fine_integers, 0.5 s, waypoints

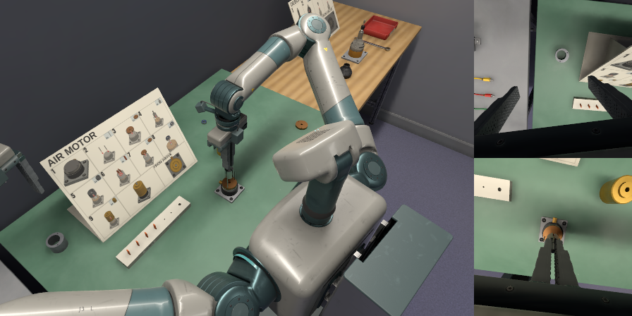R 410 -79 1002, 1 0 -100, 18 -98 0, 7. L 569 453 1123, 0 0 -100, 40 -92 0, 128. Camera -106 389 1802, 48 -47 -74, -70 -72 1
41043,-7904,100197,-31278,-2760,-134,695,56920,45331,112341,30755,6357,-15,12800

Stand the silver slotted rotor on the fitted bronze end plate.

40958,-7923,98429,-31298,-2747,-108,0,56961,45399,112283,30752,6352,-20,12800
